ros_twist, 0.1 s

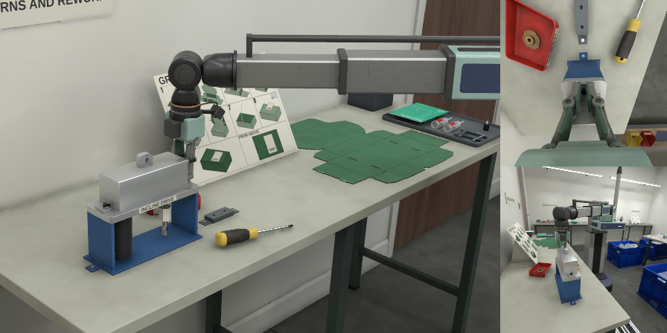R 611 -629 927, 0 0 -100, 0 100 0, 9. Camera 1678 520 1581, -69 -62 -38, -68 73 5

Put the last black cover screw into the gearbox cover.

twist: {linear: {x: 0.000, y: 0.000, z: 0.000}, angular: {x: 0.00, y: 0.00, z: 0.00}}
gripper: {position: 0.022}
